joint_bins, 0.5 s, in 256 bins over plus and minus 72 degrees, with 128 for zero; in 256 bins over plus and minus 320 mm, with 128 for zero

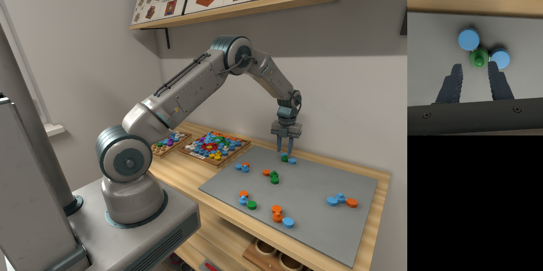R joints 15 55 6 73 -5 52 -18, 676 -128 63, 0 1 -100, 16 -99 -1, 33. Torso joints 540. Base. Camera -123 -471 524, 63 66 -41, 69 -72 -9

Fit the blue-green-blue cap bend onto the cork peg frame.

129 130 128 126 128 128 127 75 128 128 128 128
